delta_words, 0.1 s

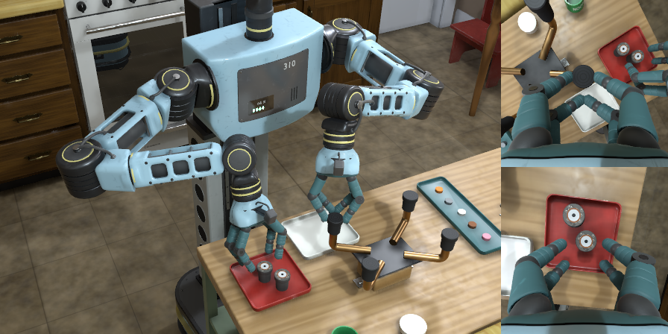R 13 910 873, 18 93 -31, -85 -2 -53, 48, tips 19 -32 131, 19 32 131, -19 32 131, -19 -32 131. L 160 820 903, -3 92 -39, -99 2 12, 24, tips 19 19 130, 19 -22 131, -19 -5 126, -19 5 126. Base. Camera 957, 0 62 79, 100 1 0

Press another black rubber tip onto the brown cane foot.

R right 0 close 1t500500500i500500500m500500500r500500500 L down 6 tipaway 0 close 16t500462476i500553454m500535467r500465467
